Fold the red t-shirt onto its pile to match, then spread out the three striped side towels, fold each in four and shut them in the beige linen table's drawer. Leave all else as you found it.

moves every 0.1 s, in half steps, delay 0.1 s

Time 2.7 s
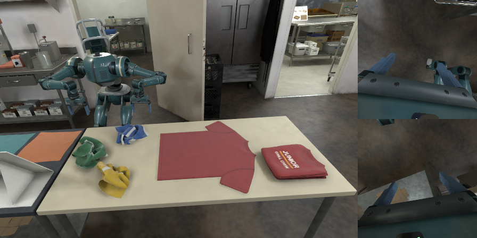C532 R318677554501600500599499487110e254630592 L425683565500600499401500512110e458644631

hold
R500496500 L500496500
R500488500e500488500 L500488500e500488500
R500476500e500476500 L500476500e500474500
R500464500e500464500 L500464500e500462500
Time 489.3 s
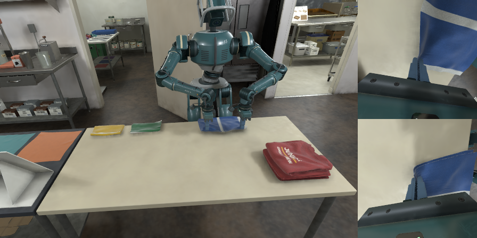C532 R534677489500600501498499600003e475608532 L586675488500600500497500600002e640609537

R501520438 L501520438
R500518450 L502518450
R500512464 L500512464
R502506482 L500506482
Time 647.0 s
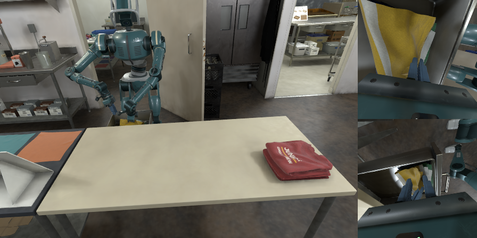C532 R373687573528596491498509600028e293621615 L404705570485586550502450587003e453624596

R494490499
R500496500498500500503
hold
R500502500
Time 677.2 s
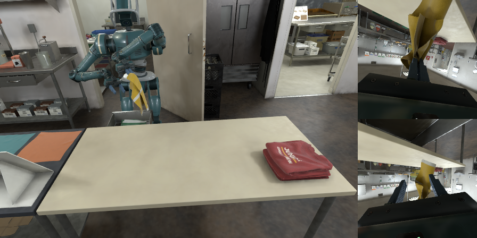C532 R394643564559536428571519568062e293635632 L427606538556534424580500559003e462552590

R538482486485506468503e545554529
R542482485485506470500
R544482483483506470503
R547482479481506470500
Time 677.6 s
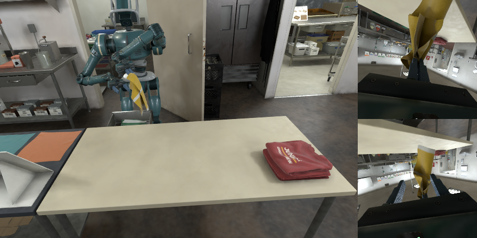C532 R403639561562514422577508563068e306647639 L427606538556534424580500559003e462552590

R549482479481504470500
R540486482485504476500
R530490487490504485500
R515494494495502491500
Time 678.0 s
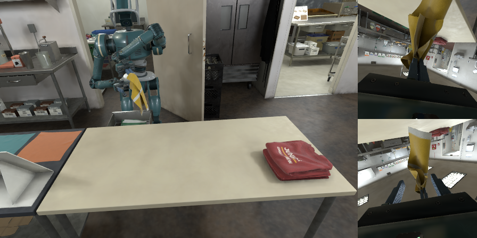C532 R413636556559491420580500559068e324657647 L427606538556534424580500559003e462552590

hold
hold
hold
R504492496
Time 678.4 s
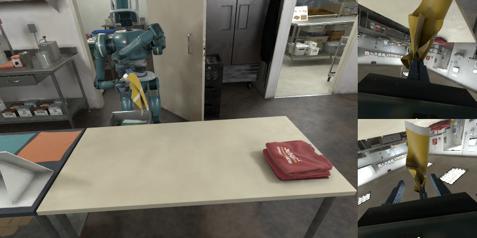C532 R413635556559490420581499559068e326658648 L427606538556534424580500559003e462552590

R509482493
R513474487
R518470484
R523470478
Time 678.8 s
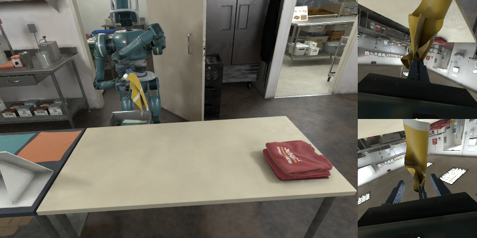C532 R415631554559490420581499559068e326657642 L427606538556534424580500559003e462552590

R523474474
R523478470
R526484469500500500497
R526486469500500500497e519488458
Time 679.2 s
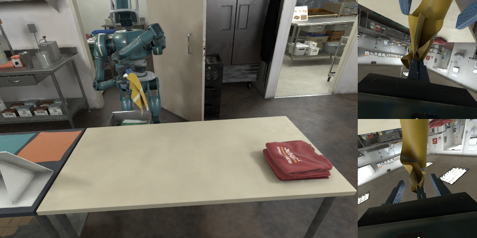C532 R421625548559490420581499559068e331655633 L427606538556534424580500559003e462552590

R524490468500500500497
R519494472
R514498479
hold
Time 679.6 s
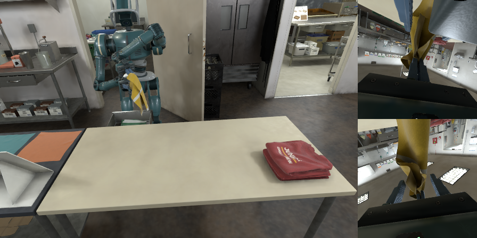C532 R425624542559489420581499559065e335653627 L427606538556534424580500559003e462552590

R500500496
R500500500
hold
R500500500500500502494
hold
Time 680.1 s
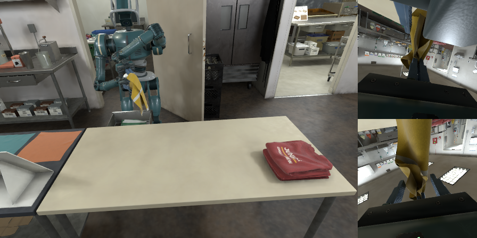C532 R426624541559490420581500559065e335653626 L427606538556534424580500559003e462552590

R502500498500500500481
R504498496
R505498494
hold
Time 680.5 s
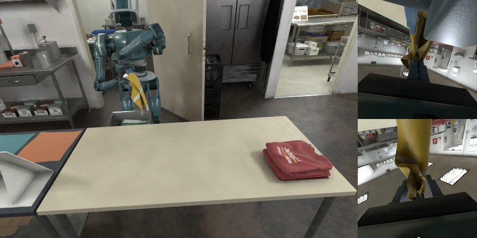C532 R426624541559490420580500559046e335653626 L427606538556534424580500559003e462552590

hold
R498500500500500500490
R500500500500500500490
R500500498500500500493
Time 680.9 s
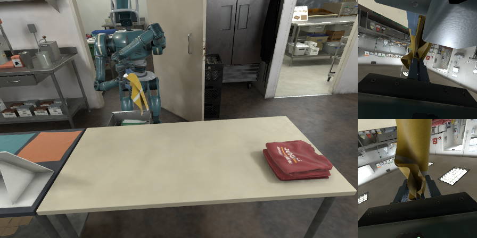C532 R426624540559490420580500559036e335653626 L427606538556534424580500559003e462552590

hold
hold
hold
R500500502500500500490
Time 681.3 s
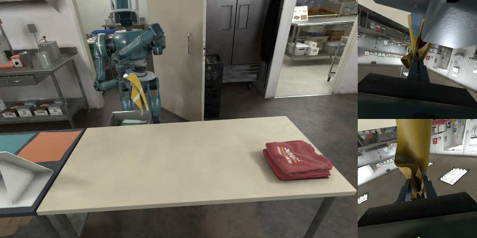C532 R426624540559490420580500559026e336653625 L427606538556534424580500559003e462552590

hold
R500502500500500500497
hold
hold
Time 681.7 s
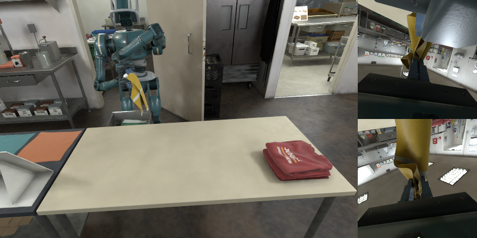C532 R426624540559490420580500559019e336653626 L427606538556534424580500559003e462552590

R500498500500500500491
R500498500500500500491
R500500500500500500497
hold
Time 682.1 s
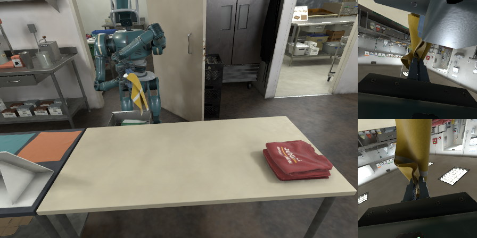C532 R426624540559490420580500559005e336653625 L427606538556534424580500559003e462552590

hold
R500500500500500500503
R500500500500500500495
hold
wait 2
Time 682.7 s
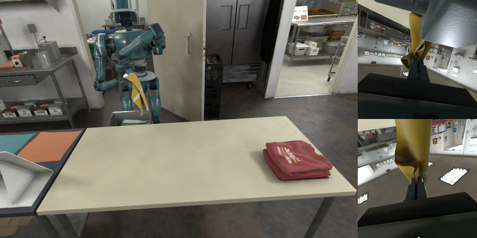C532 R426624540559490420580499559003e336653626 L427606538556534424580500559003e462552590

hold
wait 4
R494498499499498508500 L498498500501500506500
R486496498500496516500 L496496498500498516500
R478496496501496524500 L494496495501494524500
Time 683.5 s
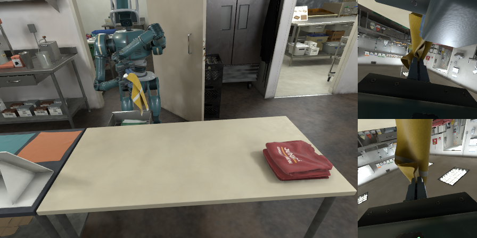C532 R425624540560492420580503560003e331650622 L427605538555536425580502560003e463552590

R474494495503494530500 L495498493503492530500
R472492495502492534500 L495496493502492534500
R470492495502492536500 L495498493500494536500e530502503
R470492495502492536500 L494500495500494536500
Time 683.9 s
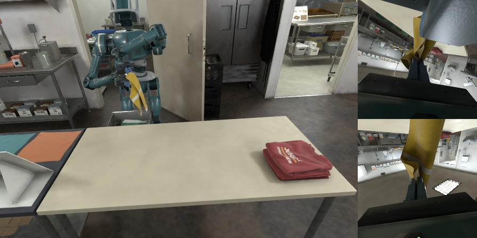C532 R420622539564507423574519564003e317636609 L426605536549549428574520564003e469554590

R470492495502492534500 L492500495502494534500
R471492493502492534500 L492500497502492534500
R470490495502494534500 L492500495502492534500
R470488495502494536500 L492502497502492534500
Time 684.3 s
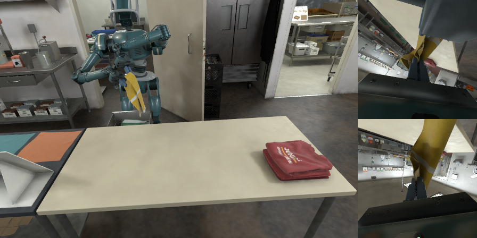C532 R413620538564524427563537568003e308620601 L424605536538561431563537568003e475556591

R472488495502492536500 L494502497500492534500
R470488495502492536500 L492502497500494534500
R470488495502494534500 L490504497502494534500
R472488495502494534500e494430483 L490506499502492534500
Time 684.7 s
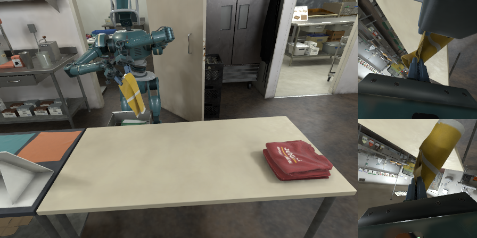C532 R406617537558543431546552572003e303604597 L422605535522572434546552572003e481560591

R472488495502494536500 L492506499500492534500
R472486495502494536500 L492508499500492534500
R474488495502492536500 L490508499502492536500e526520505
R474486495504492537500 L488510499502492534500e527516507
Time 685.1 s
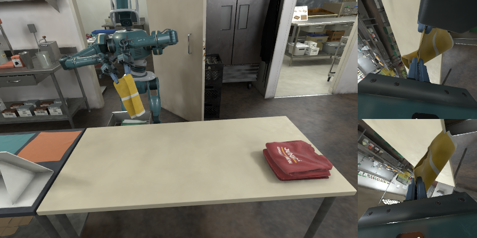C532 R402615536550557434529560574003e303592594 L420607535509576435529560574003e488564592

R476486495504494535500 L488510501500492534500
R476486495502494534500 L490512501500492534500
R476486495502494536500 L490514501502492534500
R476486495500494536500 L488514501502492534500
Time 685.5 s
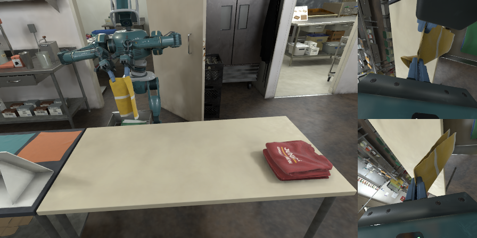C532 R397612535537569438508564577003e306582592 L417609535491576436509565576003e493569593

R476486495496496536500 L486514500502492534500
R478486496496496536500 L486514502500490534500
R478486496496496538500 L486516502498490532500
R480486496496494538500 L484516502496492532500
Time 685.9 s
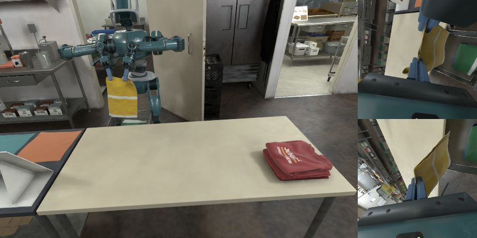C532 R393609535521576439488564576003e310575590 L413611535475572435487564576003e498577594

R480486496496494536500 L484518502496492534500
R482484496496494536500 L482518502496490534500
R482484496496494536500e527466495 L482518502496490534500
R482486496494496536500e527464497 L479518504498492534500
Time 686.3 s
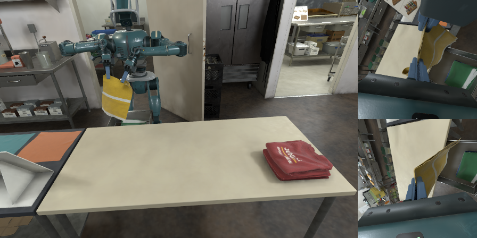C532 R389606534502579438464558573003e315569588 L407614536460560431464559572003e500586596

R484484496494496536500 L479518504498492534500
R486484496494494536500 L480518502498490534500e499544506
R486484496494494536500 L478518502498490534500e499550508
R486486496494494536500 L475518503498492532500e495560509
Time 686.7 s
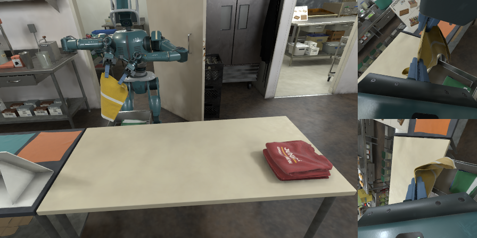C532 R387604534488576436449550570003e321563588 L402616536450548428448550569003e501596597

R488486499494494536500 L475518505498492532500e491566511
R490486499494494536500 L475518503498490534500e487568513
R490486499494494536500 L473516503498490534500e482568514
R490486499492494535500 L471516505498492534500e476570515
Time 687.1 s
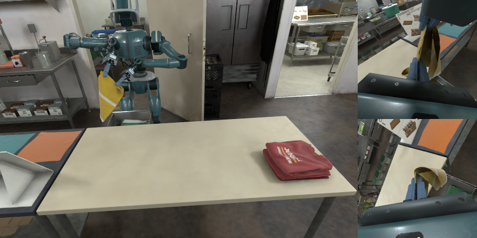C532 R385603534472569433433536565003e327559587 L396618537444533424433537565003e498609600

R492486499492492535500 L469516505498492534500
R494488501494492536500 L469516505498490534500
R494488501494494536500 L469514505498490534500
R494490501494494536500 L469514505498492534500
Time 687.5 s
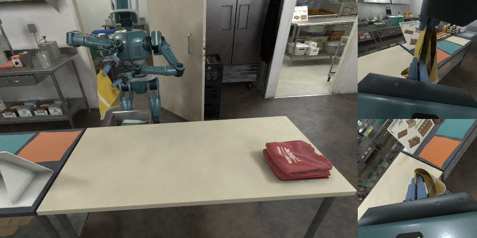C532 R382601535458557429422517560003e333556587 L389619538442513419421517559003e491625604

R496492504494492534500e532474506 L471514505500492532500
R496492504495494528500e529468509 L475512505501494526500
R496494504496496522500e523474509 L481512504500496520500
L490514503501498510500
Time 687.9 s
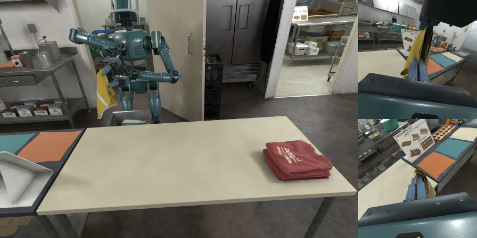C532 R381600535451546426417503556003e338551589 L384619538444501417417503556003e482637611

hold
L498510502
hold
hold
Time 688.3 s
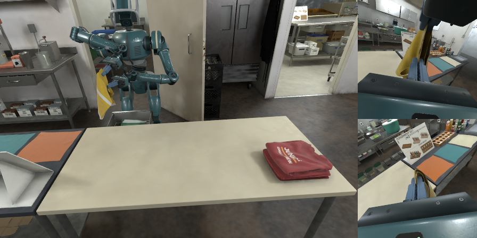C532 R381600535450544425417501556003e339550589 L384619538444499417417500556003e481638612

hold
hold
hold
R500496500500500502500
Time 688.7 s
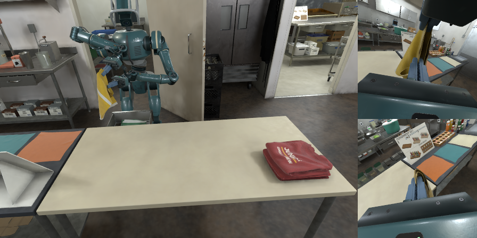C532 R381600535450544425417501556003e339550589 L383619538444499417417500556003e481638612

hold
hold
hold
hold
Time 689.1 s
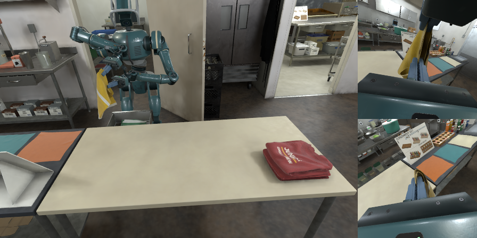C532 R381600535450544426417500556003e339550589 L383619538444499417417500556003e481638612

hold
hold
hold
hold
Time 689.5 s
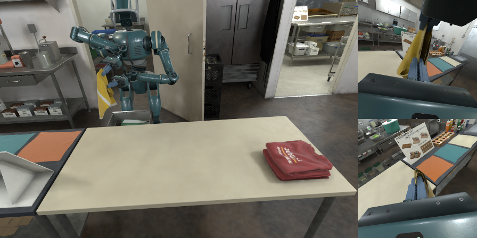C532 R381600535450544426417500556003e339550589 L383619538444499417417500556003e481638612

hold
hold
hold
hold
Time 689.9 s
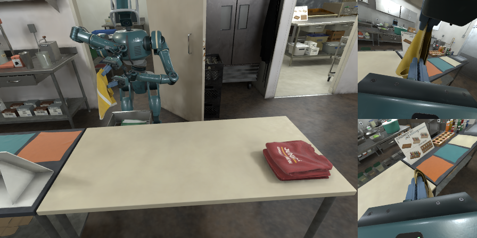C532 R381600535450544426417500556003e339550589 L383619538444499417417500556003e481638612

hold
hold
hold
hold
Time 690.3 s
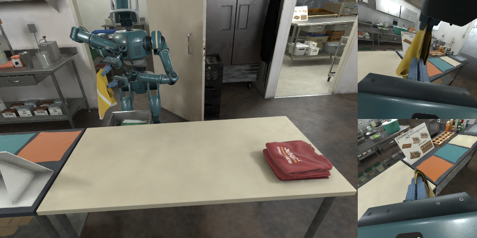C532 R381600535450544426417500556003e339550589 L383619538444499417417500556003e481638612

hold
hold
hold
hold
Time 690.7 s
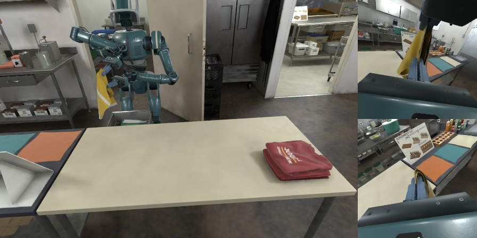C532 R381600535450544426417500556003e339550589 L383619538444499417417500556003e481638612

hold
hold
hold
L500512502502500498510
L502512502502500498515
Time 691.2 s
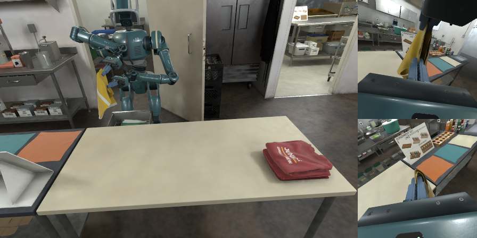C532 R381600535450544425417500556003e339550589 L384620538444499417417500556007e481639612

L506508503
L509504505502500498510
L515514510
L518524516500500500505
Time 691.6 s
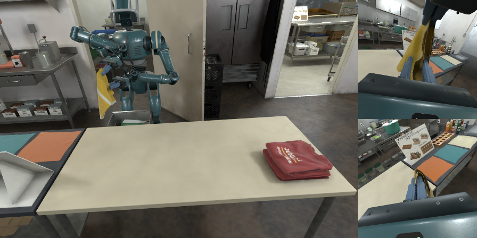C532 R381600535450544425417500556003e339550589 L386622539444501417417500556026e483639613

L518530520
L516530520500500500505e515514528
L514532518e515514528
L514534518500500500503e513516530
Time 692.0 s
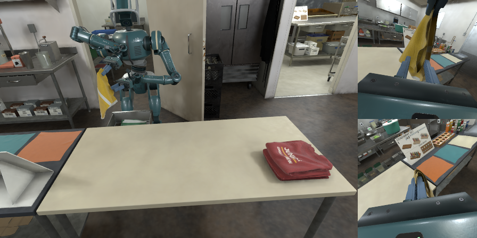C532 R381600535450544425417500556003e339550589 L390630544444501417417500556038e487642620

L514536518e511518531
L512534515e507516531
L509528511e503512527
L505520509e502508518
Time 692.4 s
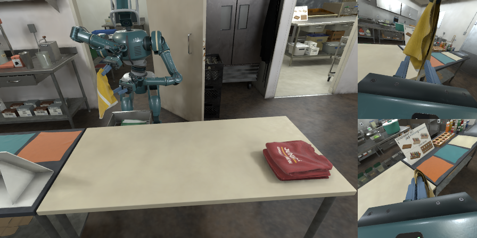C532 R381600535450544425417500556003e339550589 L392636547444501417417500556039e489646626

L504512504e501506510
Le500502504
hold
hold
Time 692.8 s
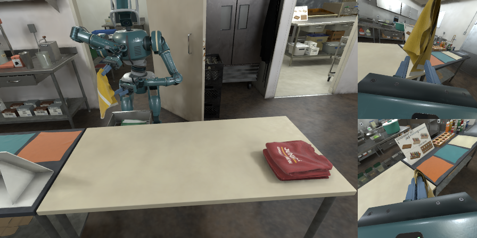C532 R381600535450544425417500556003e339550589 L392637547444501417417500556039e489646627

hold
hold
hold
hold
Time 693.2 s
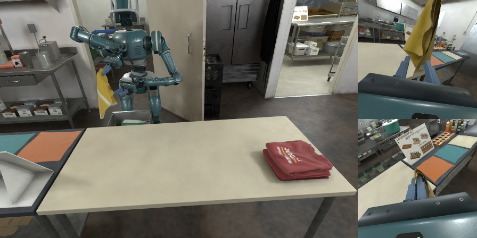C532 R381600535450544425417500556003e339550589 L392637547444501417417500556039e489646627

hold
hold
hold
hold
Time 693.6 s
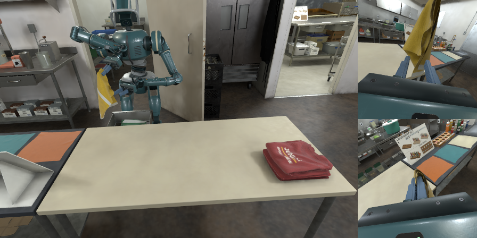C532 R381600535450544425417500556003e339550589 L392637547444501417417500556039e489646627

hold
hold
hold
hold
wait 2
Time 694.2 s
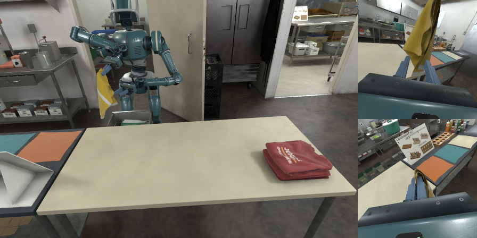C532 R381600535450544425417500556003e339550589 L392637547444501417417500556039e489646627

hold
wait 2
L498496500500500500503
L498490500
L496484500
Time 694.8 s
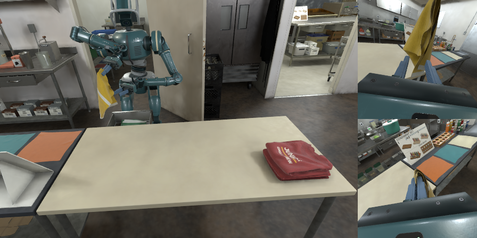C532 R381600535450544425417500556003e339550589 L392636547444501417417500556042e489646627

L494482499
L490480497
L489480493
L489486489
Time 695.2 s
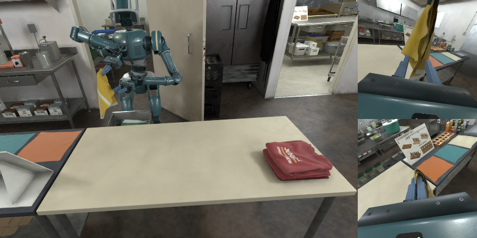C532 R381600535450544425417500556003e339550589 L390632546444501417417500556042e488645624

L490490485
L492494485
L493496487
hold
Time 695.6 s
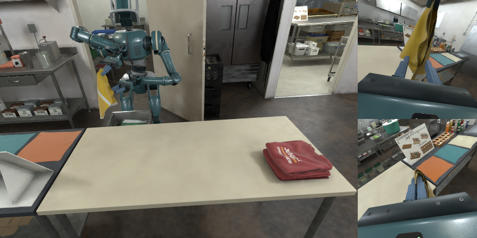C532 R381600535450544425417500556003e339550589 L388630543444501417417500556042e485644621

hold
hold
L500500498504500496500e506486483
L498502496513500491493e510472467
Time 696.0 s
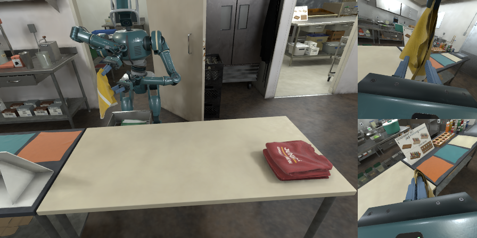C532 R381600535450544425417500556003e339550589 L388630543445503417417500555042e486643619

L497502492522500486500
L497502492524500483500
L499502494517500488493
L498502498509500495500
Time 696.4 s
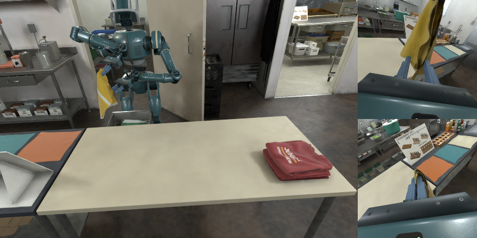C532 R381600535450544425417500556003e339550589 L388631541446519418417500555028e487635611

L498502500502500498492
hold
hold
L500500500500500500493
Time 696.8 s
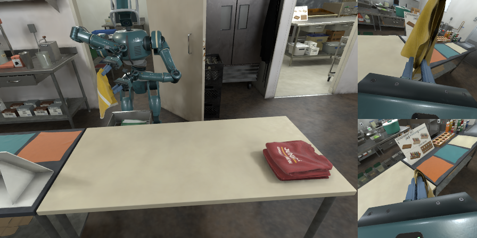C532 R381600535450544425417500556003e339550589 L388631541446521418417500555020e487634610

hold
L500500500500500500495
hold
hold
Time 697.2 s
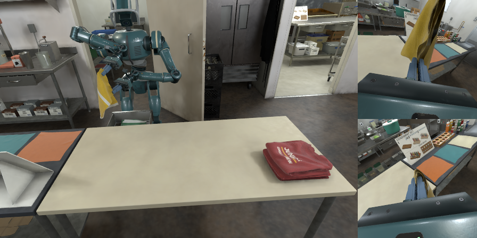C532 R381600535450544425417500556003e339550589 L388631541446521418417500555006e487634610

hold
L500498500500500500497
hold
L500500500
